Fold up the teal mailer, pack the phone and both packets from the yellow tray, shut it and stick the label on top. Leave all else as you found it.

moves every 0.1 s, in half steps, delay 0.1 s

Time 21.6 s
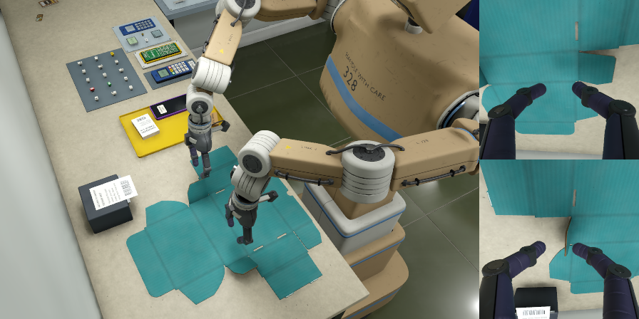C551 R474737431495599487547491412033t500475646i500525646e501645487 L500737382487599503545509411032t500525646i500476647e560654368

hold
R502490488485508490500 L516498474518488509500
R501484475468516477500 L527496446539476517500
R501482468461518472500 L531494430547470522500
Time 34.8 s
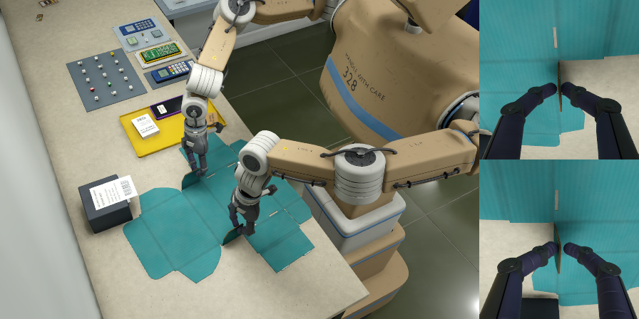C551 R471746437496599487556491418004t500491646i500512646e499651490 L502746391487599501555509417001t500509646i500491647e559660371

Rt500501500i500495500 Lt500493496i500512494
Rt500505497i500493497 Lt500485491i500524486
Rt500514492i500481489 Lt500478486i500533477
Rt500522487i500471481 L506496502i500531479
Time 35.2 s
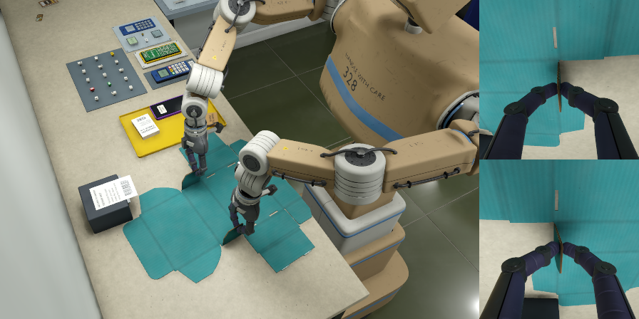C551 R471745437496599487556491418000t500493647i500509647e499651490 L502746391487599501555509417000t500507646i500493646e559660371

R503498503500498500500t500522487i500469481 L507498505499500502500
R504500506499496502500 L507500509499498504500i500531480
R507500511495496507500 L513500511495498507500
R514498514491498514500 L518498513491498514500e507494481
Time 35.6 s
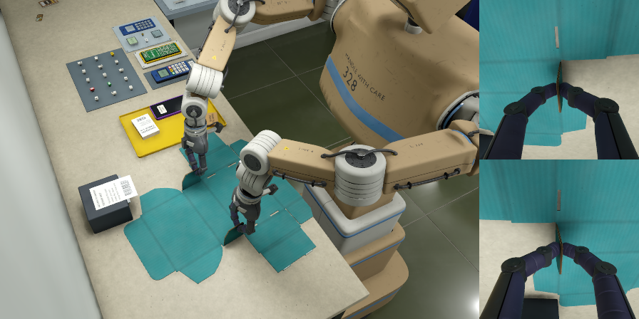C551 R471746437496599487557492418000t500495645i500508646e499651490 L503746392486599501556509417000t500507645i500494646e559660370

R521498517485500522500 L523498513486500520500e509494476
R527500519481500527500 L528498517481500527500e506504483
R531502520477500532500 L531502520477500532500
R533504521474500535500 L533504521474500535500
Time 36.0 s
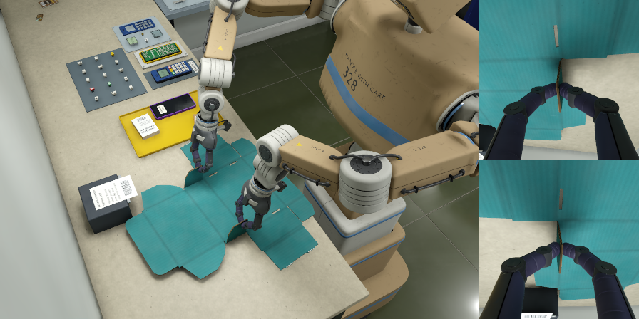C551 R474746440481595477559492420000t500495645i500508645e495649502 L506746394472595491555508417000t500506645i500493646e561660366

R535508522473500537500e489540556 L535510522473500537500e484504543
R535514522473500537500e493562553 L534516524473500537500e476500574
R534518524480500529500e497570548 L532520523479500528500e480510582
R531522525490500515500e502558535 L532524523490500515500e489514562
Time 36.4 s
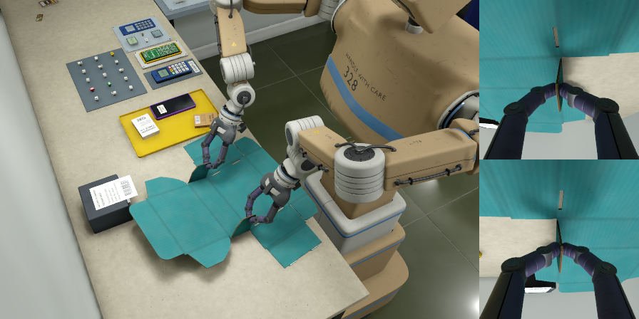C551 R481746444455579458561493421000t500495645i500508645e493659517 L513746399445579473552507415000t500506644i500493646e557660378

R527528519499500504500 L528530515e494514538
R525532514 L526536510
R521534512 L522538509
R517532511 L518536509
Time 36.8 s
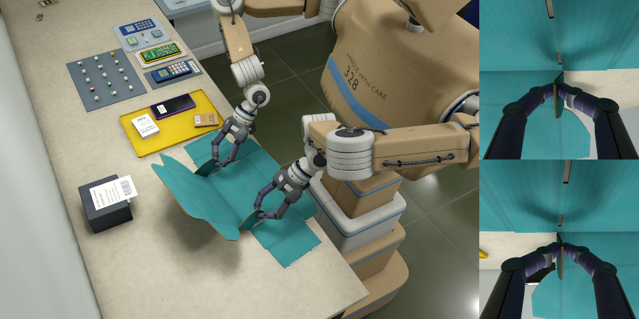C551 R486750448452576456562493421000t500495645i500508646e493664519 L518750403441576471552508415000t500504643i500492646e556662384

R514524508e502530518 L514528508
R511518506e506530519 L509522504e503524503
R509508493501502498500e503520497 L505512487500502496500e506514479
R509500471504504495500 L500504461500504494500
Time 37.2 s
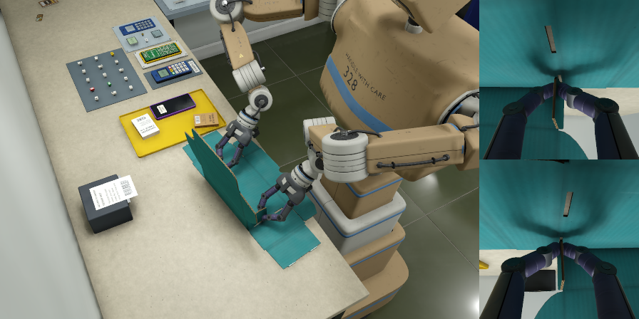C551 R488756450452576456561493421000t500496645i500508646e494670522 L520755405442576471552508415000t500504643i500492646e557667387

R508494456505508493500 L495498445503508493500
R510490450505510493500 L494496438505508493500e520482409
R510490450505510493500t500520489i500468480 L491494439505508493500
R510490452505508493500 L493494440504508491500
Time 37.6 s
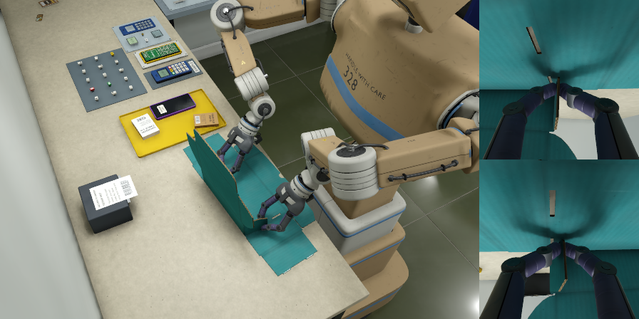C551 R490756441453579461556493418000t500496645i500509646e495672508 L519755395444579476548507412000t500505644i500492646e560664368

R509490454505508493500 L494494442504510491500
R511490453505510493500 L492494441503510493500
R509490465505508493500 L491494456505506493500
R500490489505504493500 L492494482505504491500
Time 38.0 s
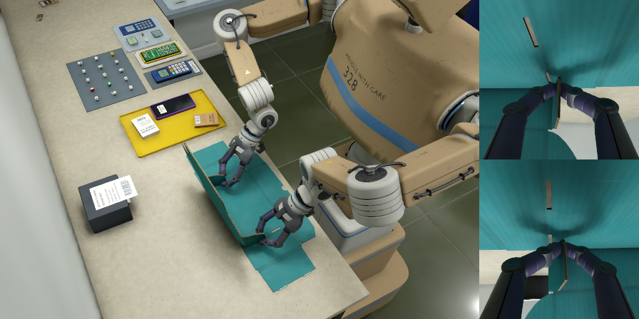C551 R491754432455583466550493414000t500496645i500509646e497672497 L517754383447583482542507410000t500505644i500492646e567659355

R491486501508500486500 L486490497508502486500
R481476499514500473500 L481480495513500473500
R478470491518500464500e499454485 L475474488516498463500
R477470487518500464500e504454474 L473474486519500462500
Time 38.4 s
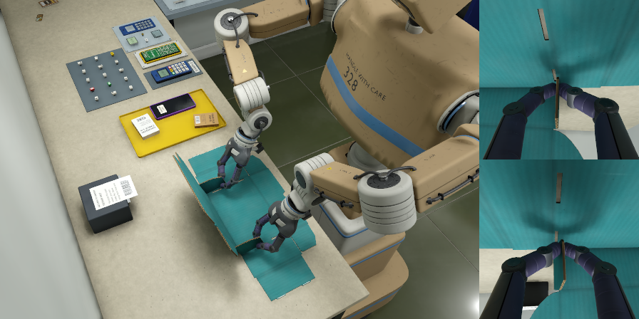C551 R489751431467591474548493413000t500496645i500509646e497666496 L515751382459591489542508410000t500505644i500492646e568654353

R483478489513500473500e507470471 L480478490514500473500
R493488495e505490482 L493486497507500488500
R500492500501498496500 L500492500
R503496503t500519489i500467479
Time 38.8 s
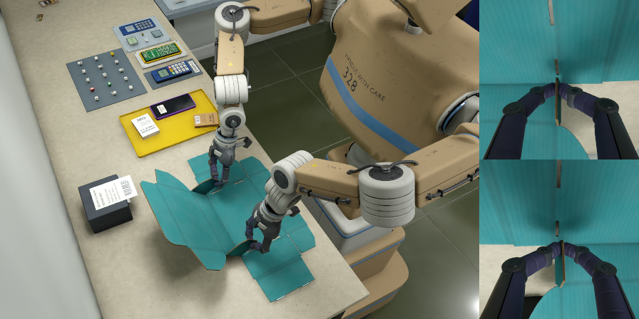C551 R486748429482597481547492412000t500496645i500509646e498662492 L511748380475597497544508410000t500505644i500492646e567652355

hold
hold
hold
L500498500
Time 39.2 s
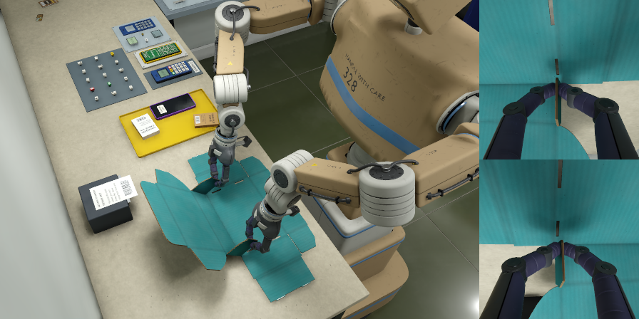C551 R486748429483597481548491413000t500496645i500509646e497661493 L511748380475597497544508410000t500505644i500492646e567652355

R502498501
hold
hold
Rt500515492i500474485 Lt500484492i500526486
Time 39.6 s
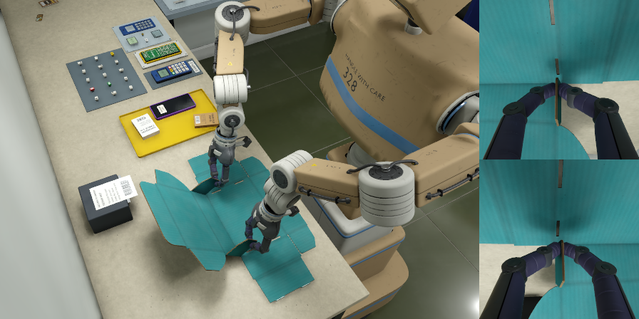C551 R486748429483597481548491413000t500496645i500509646e497662492 L511748380475597496544508410000t500505644i500492646e567652355

Rt500505498i500491496 Lt500495497i500509496
Rt500499500i500501500 Lt500501500i500499500
Rt500497500i500503500 Lt500503500i500497500
Rt500495500i500504500 Lt500505500i500496499
Rt500481500i500516500 Lt500518501i500484499
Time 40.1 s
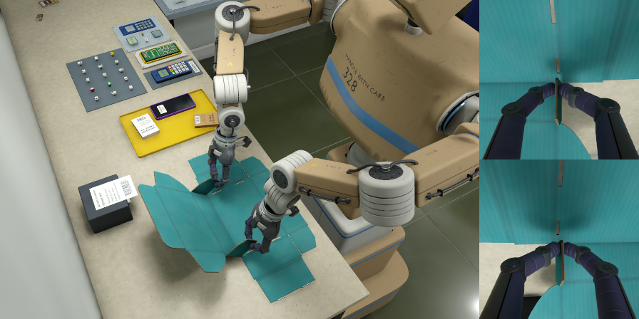C551 R486748429482597481548491413002t500493645i500512647e497662492 L511748380474597496544508410002t500508644i500489647e567652355

Ri500514500 Li500486500
Rt500489500i500509500 Lt500511501i500490500
Li500497500
hold
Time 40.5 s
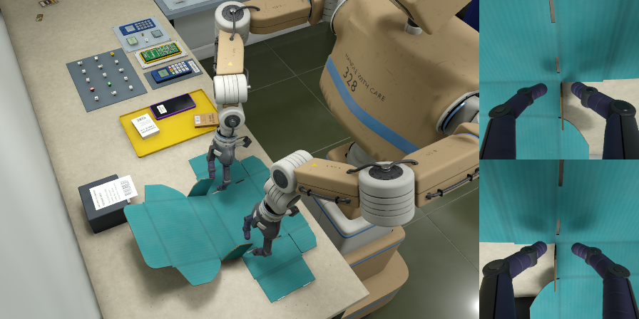C551 R486748429482597481548492413032t500476646i500524647e497662492 L511748380474597496544508410031t500524645i500476647e567652355

R507496505 L506496502
R528488517492498503500 L529488513502500507500
R547478535483496504500 L554478522505502515500e531484458
R538470557477494493500 L568472507518504515500
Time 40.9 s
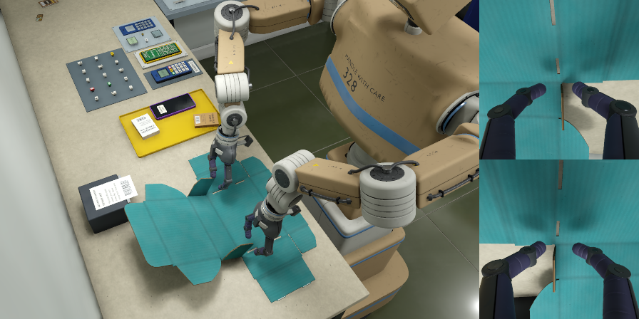C551 R489747431481596477549489413033t500475646i500525647e495661500 L515747382471596497543511410032t500525646i500476647e570650350

R511468573476492478500 L571470476531504508500
R476472587479492460500 L559470435544504497500
R446478591481492450500 L546476406553506490500
R435494591481492450500 L540494393554508488500e603526438
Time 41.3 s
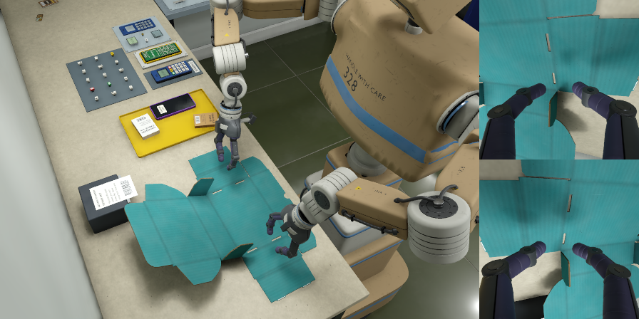C551 R489741447501592462548466419033t500475646i500525647e494662529 L528741374468592521540533415032t500525646i500476647e594651329

R439516588484494458500 L539516397547508490500e559528469
R455542567490498475500 L534542423528504494500
R475560544 L525560452
R491560524 L515560478
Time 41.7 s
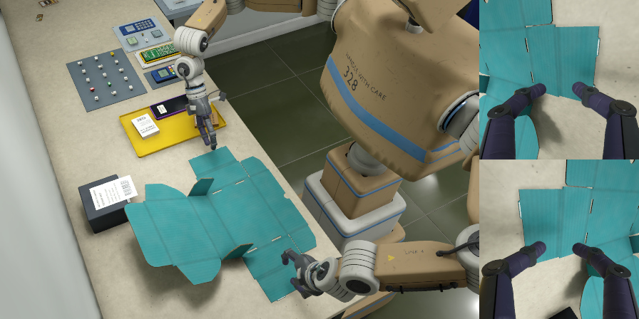C551 R479745461524585453540448425033t500475646i500525647e495665535 L534745357475585546540553425032t500525646i500476647e602656325

R500546511 L507548494
R502524501499500502500 L504524501
L501506503
hold
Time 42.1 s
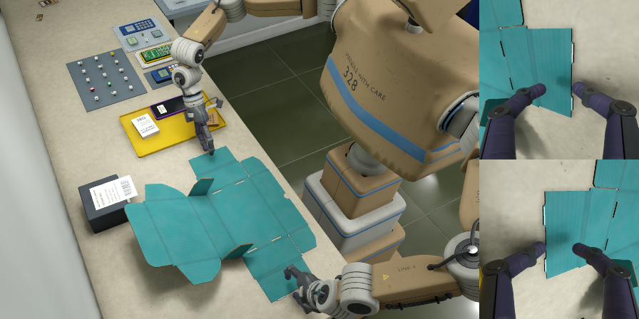C551 R478755464525585453540447425033t500475646i500525647e496670534 L536755354475585547540553425032t500525646i500476647e601662326

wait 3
Rt500499501
hold
R504496501
hold
Rt500499500
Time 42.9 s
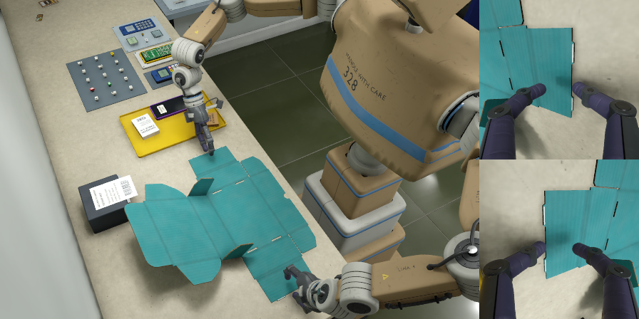C551 R478755464524585453540447425033t500475646i500525647e496670534 L536755354475585547540553425032t500525646i500476647e601662326

hold
R505498498t500499500 L502498505
R511498493 L504498512
R515498489t500499500 L503498516
R513498488 L499498519
R509498488 L496498516
